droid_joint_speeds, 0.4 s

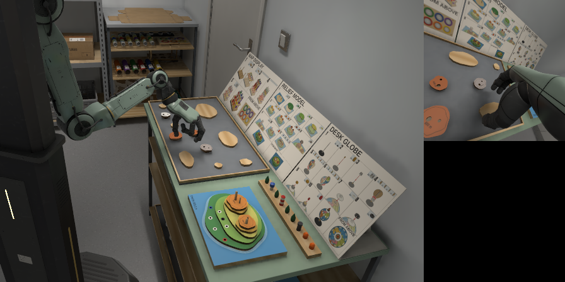R joints 35 4 106 -31 -88 53, 422 -353 100, 0 0 -100, -4 -100 0, 68, tips 19 12 149, 31 99 150, 8 99 150, -13 49 80. Torso joints 740. Base. Camera -837 -657 904, 83 13 -54, 21 -97 8

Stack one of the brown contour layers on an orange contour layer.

[-0.50, 0.24, -0.36, -0.23, -0.27, 0.64, 0.41, 0.000, 0.000, 0.000, 0.000, 0.000, 0.000, 0.000, 0.000, 0.000, 0.000, 0.000, 0.000, 0.000, 0.000, 0.000, 0.000]
